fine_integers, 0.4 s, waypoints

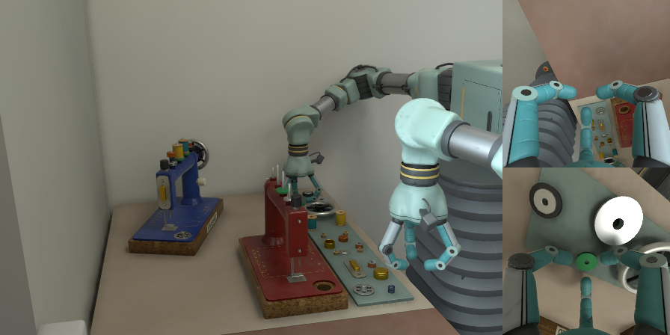R 413 -438 19, 0 0 -100, -4 100 0, 44, tips 0 -30 132, 26 15 133, -26 15 132. L 360 301 168, 0 0 -100, 95 30 0, 33, tips 0 24 133, 21 -12 132, -21 -12 132. Base. Camera 711 1112 600, -10 -95 -29, -99 11 -3
41341,-43823,1936,568,-31399,59,4414,0,-3017,13233,2606,1510,13277,-2604,1474,13239,35966,30057,16771,18571,25302,-9,3288,0,2430,13264,2123,-1235,13248,-2125,-1213,13247,0,0,0

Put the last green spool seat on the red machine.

41388,-43594,2055,616,-31428,69,4423,0,-3049,13244,2593,1513,13285,-2632,1454,13225,35931,30066,16786,18571,25298,-3,3321,0,2438,13266,2143,-1257,13262,-2166,-1262,13263,13,4,0
